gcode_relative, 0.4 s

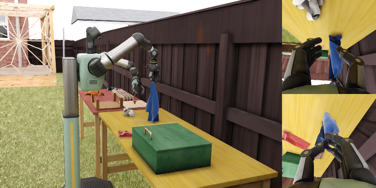R 578 -15 343, 1 0 -100, 89 46 1, 0, tips 0 -11 144, 23 -2 145, 0 6 148, -23 -2 145. L 520 201 201, -1 -64 -77, 100 1 -1, 40, tips 0 29 145, 23 -28 147, 0 -28 146, -23 -27 146. Base. Camera -247 -2083 634, 32 93 -18, 95 -32 1

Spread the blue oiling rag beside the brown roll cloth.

T1 G91 G1 X0.7 Y-0.5 Z10.5
T2 G91 G1 X0.1 Y-0.6 Z-1.1 A0.0 B0.0 C0.0 S39.7
